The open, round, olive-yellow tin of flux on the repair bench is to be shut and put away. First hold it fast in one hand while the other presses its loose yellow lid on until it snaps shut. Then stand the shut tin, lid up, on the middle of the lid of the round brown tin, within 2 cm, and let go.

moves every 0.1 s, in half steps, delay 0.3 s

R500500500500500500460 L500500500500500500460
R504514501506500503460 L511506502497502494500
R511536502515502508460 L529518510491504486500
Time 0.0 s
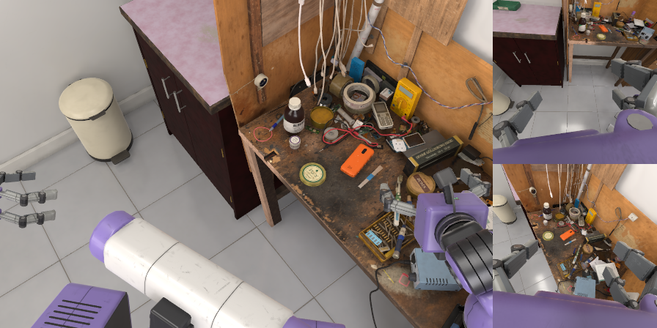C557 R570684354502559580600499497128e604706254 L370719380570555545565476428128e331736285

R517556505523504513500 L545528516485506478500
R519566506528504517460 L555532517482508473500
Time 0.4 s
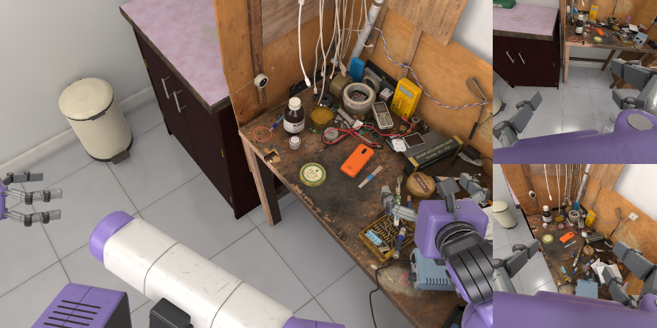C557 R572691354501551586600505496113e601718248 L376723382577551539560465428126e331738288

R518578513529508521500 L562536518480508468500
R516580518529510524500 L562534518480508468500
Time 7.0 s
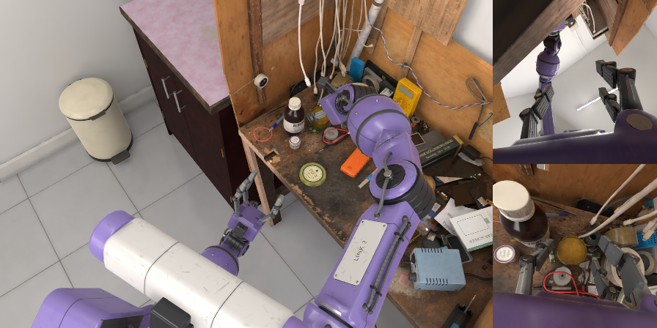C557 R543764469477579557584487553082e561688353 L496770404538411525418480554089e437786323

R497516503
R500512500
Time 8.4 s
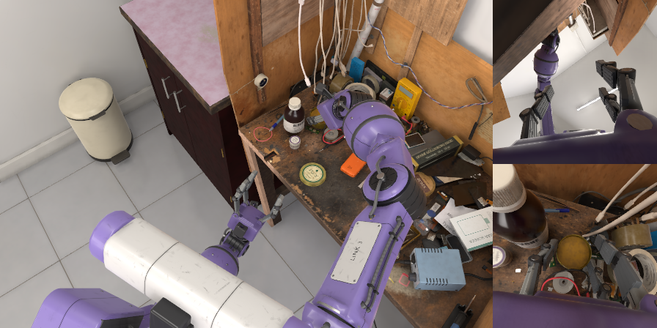C557 R542769470477579557584487552067e559692355 L496770404538411525418480554088e437786323

R500494500
R500486500
R503484494
R505488486
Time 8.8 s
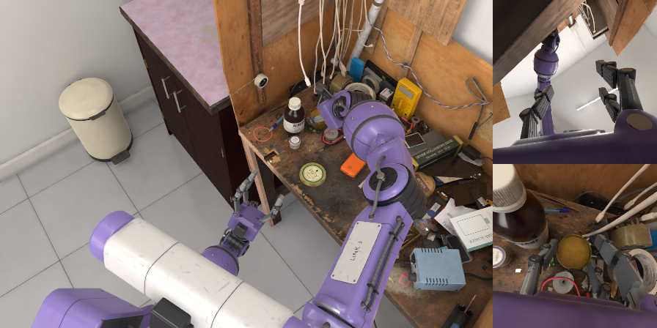C557 R542769470477579557584487552067e559692355 L496770404538411525418480554088e437786323

R506488487
R505480491
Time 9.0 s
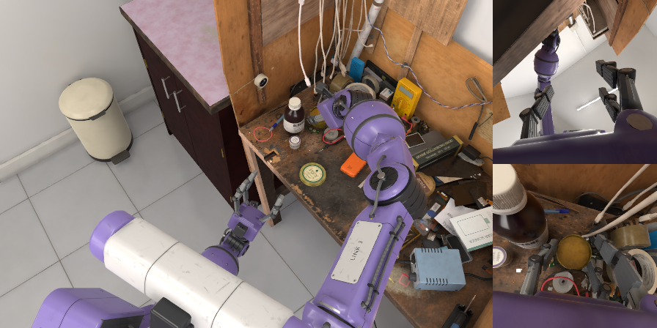C557 R542767469477579557584487552067e560690354 L496770404538411525418480554088e437786323

R501468496
R501458496
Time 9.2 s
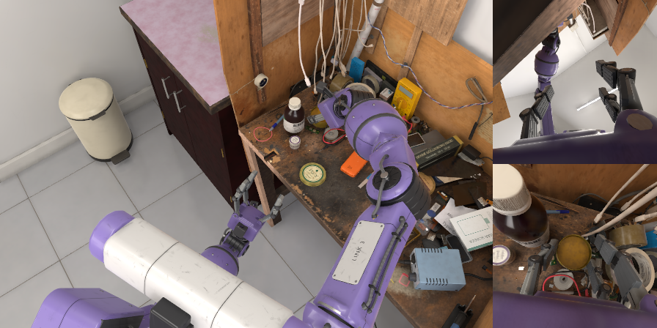C557 R543766468477579557584487552067e562688353 L496770404538411525418480554088e436786323

R505444486499498501500
R508438470502496504500
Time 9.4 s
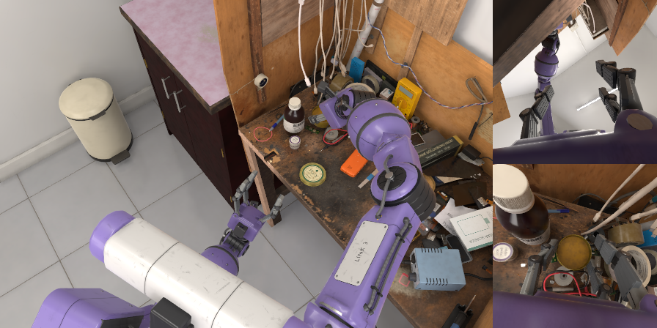C557 R543763467477579557584487552067e563686352 L496770404538411525418480554088e436786323

R509448446505492513500e557462446
R503468422505486518500 L501500499
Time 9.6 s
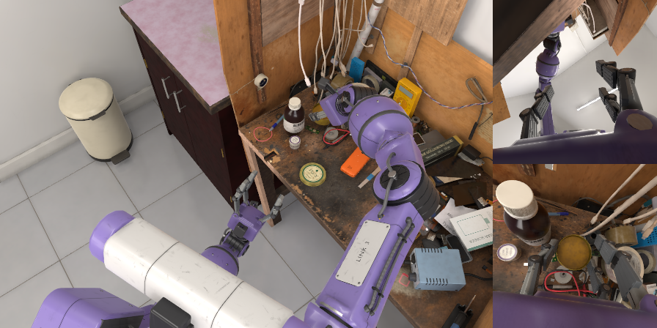C557 R543758466476579557584487553067e564682350 L496770404538411525418480554088e437786323

R487486410501482520500
R469496407495478520500
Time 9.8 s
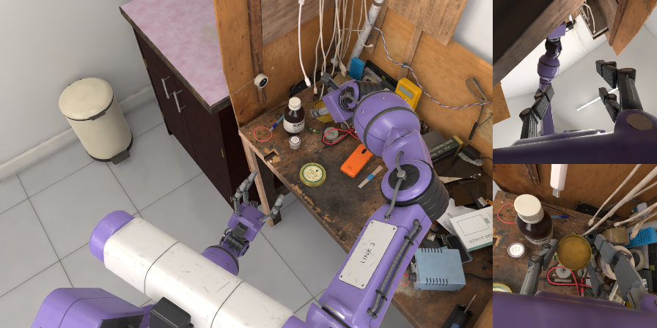C557 R544751462474577558583488554067e570677345 L496770404538411525418480554088e437786323

R454500407491478519500
R450500409490478517500 L499500501
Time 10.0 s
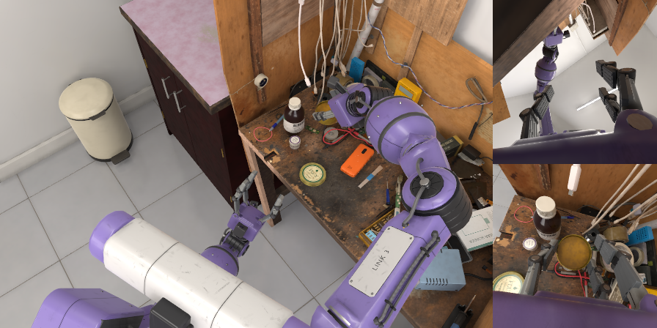C557 R544749453466574558581492558067e578677336 L496770404538411525418480554088e436786323

R449498410488478519500
R448498412488478519500e524504465
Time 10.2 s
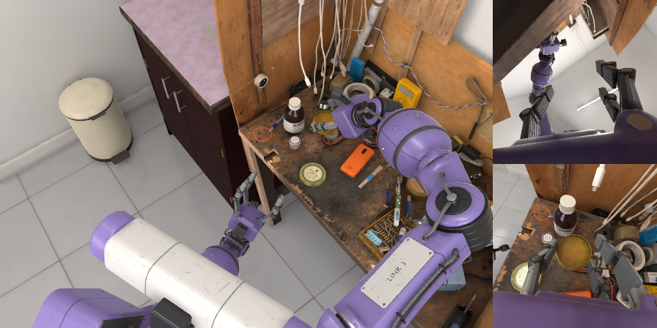C557 R540748443456573553577499564067e583677330 L496770404538411525418480554089e437786323

R443500414488480516500
R439500418488480516500 L500500500
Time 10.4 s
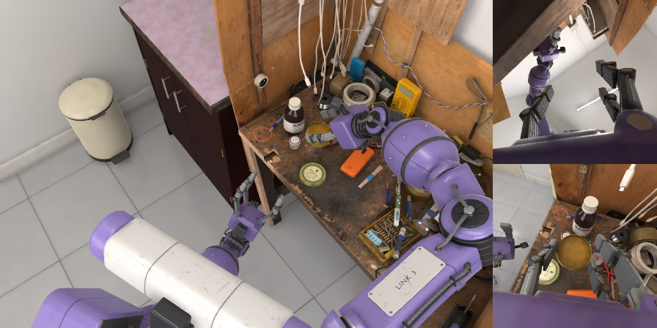C557 R535748433448571547571506570067e587678325 L496770404538411525418480554089e436786323

R436504425488480516500
R435506435489482515500
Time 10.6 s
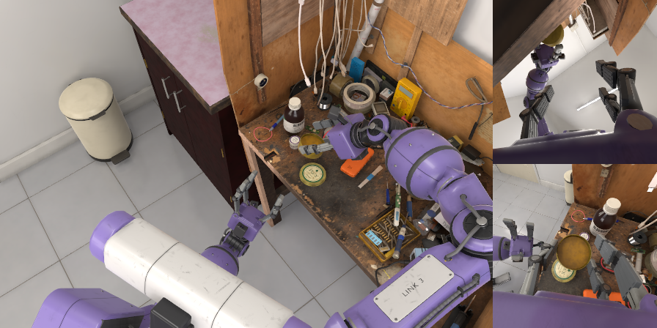C557 R529748424440569540565514574067e589678322 L496770404538411525418480554089e436786323

R434508456492484512500
R437508478495488509500
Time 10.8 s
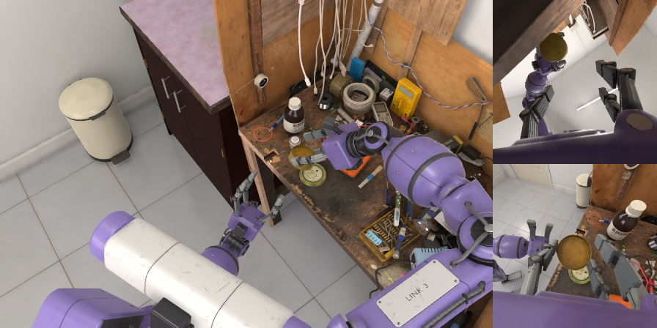C557 R522748415434568533559520578067e591679320 L496770404538411525418480554088e436786323

R447512495495494506500e484506529
R464508507499498504500e486502525
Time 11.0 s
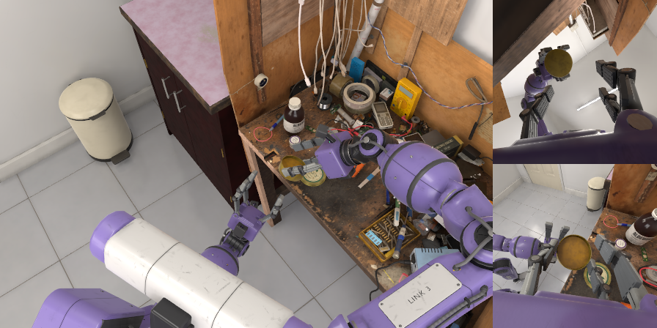C557 R515749409429565526553526581067e591680320 L496770404538411525418480554089e436786323

R480504507
R494502503
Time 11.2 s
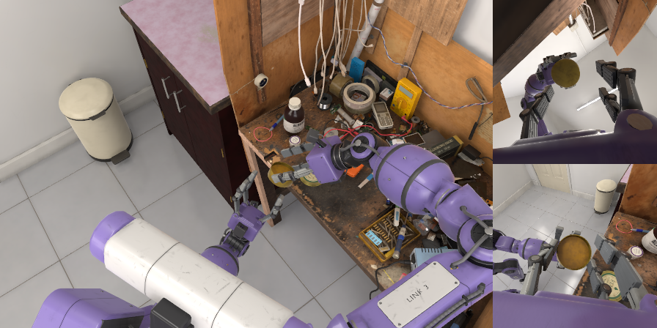C557 R508750407426564522549529582067e589681323 L496770404538411525418480554089e437786323

R500500500500500500500
hold
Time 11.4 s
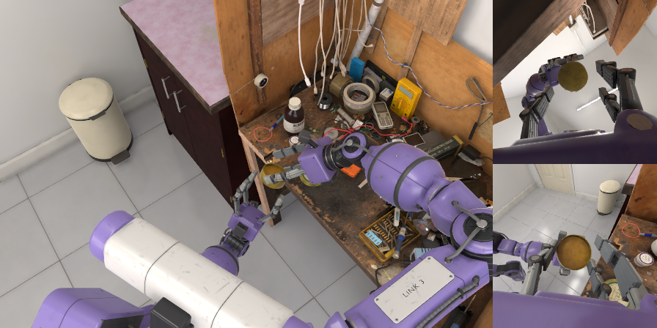C557 R505750408425563521548530582067e588681325 L496770404538411525418480554088e437786323

L500498500
L506486503
